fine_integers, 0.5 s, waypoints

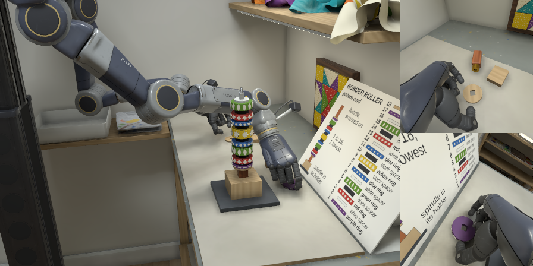R 637 -170 19, 24 2 -97, 8 -100 0, 38, tips 15 10 114, 15 83 115, 6 43 74, -10 40 66, -22 39 59. L 529 196 46, 38 -27 -88, -58 -82 0, 33, tips 15 -14 110, 15 -80 110, 7 -43 74, -10 -40 66, -22 -39 60. Base. Camera 290 -1111 544, 10 93 -35, 99 -13 -5
63701,-16961,1869,-31045,-1231,-3750,3783,1480,1030,11380,1481,8294,11481,629,4332,7424,-992,4007,6592,-2171,3943,5932,52902,19613,4610,27779,-8856,6895,3284,1499,-1371,10956,1534,-7974,11029,653,-4335,7381,-1010,-3966,6600,-2158,-3898,5970,0,0,0

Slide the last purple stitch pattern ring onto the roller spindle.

63779,-17088,895,-31035,-1231,-3792,3757,1515,1061,11448,1503,8288,11503,630,4332,7413,-996,4026,6522,-2139,3940,5986,52887,19625,4618,27773,-8854,6898,3310,1501,-1364,10957,1579,-8012,10927,654,-4336,7391,-1013,-3971,6617,-2132,-3898,5971,-6,27,3
